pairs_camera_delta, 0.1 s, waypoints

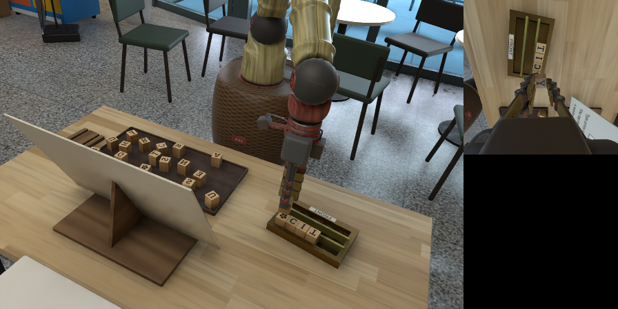R 124 92 824, -8 80 60, -39 52 -76, 25. Base. Camera 668, 7 -81 -59

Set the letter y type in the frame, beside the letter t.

position x=+65 y=+34 z=-18 rotation rx=-0.9 ry=+7.7 rz=+5.0 grip=-25 | base forward=+0 left=+1 turn_left=+0.1
